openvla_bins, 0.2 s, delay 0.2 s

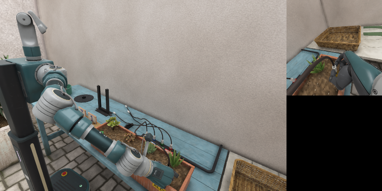R 105 323 620, 30 40 87, 85 31 -43, 3, tips 19 34 106, 18 58 108, 7 45 62, -10 44 55, -22 42 50. Base. Camera 690, 6 -91 -40

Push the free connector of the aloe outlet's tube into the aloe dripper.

127 131 129 128 128 128 0 128 128 128 128 128 128 128 128 128 128 128 128 128 128 128 128 128 128
